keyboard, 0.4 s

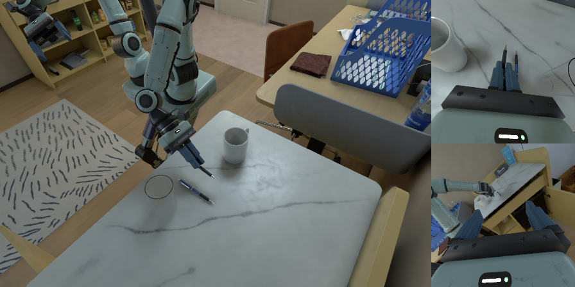R -537 389 774, 60 25 -76, -78 39 -49, 94. L -63 582 436, 59 62 -52, -66 0 -76, 8. Camera 653, -1 75 66, 100 2 0

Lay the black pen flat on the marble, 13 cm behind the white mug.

L> d54 r33 s24 e14 x8
